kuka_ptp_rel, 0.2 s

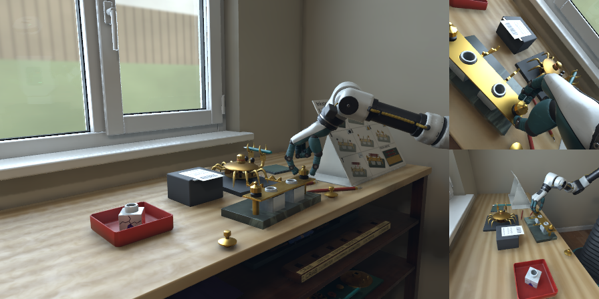R joints 15 38 100 30 -73 14, 508 -441 87, -1 -1 -100, 99 -14 0, 30, tips 15 24 124, 24 69 125, 6 70 125, -10 40 65, -21 39 59. Torso joints 318. Base. Camera 383 517 317, 34 -92 -18, -94 -34 -2

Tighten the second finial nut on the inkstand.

PTP_REL {A1 2.11, A2 4.38, A3 -4.34, A4 17.70, A5 1.12, A6 -22.37}
GRIP(30.2)
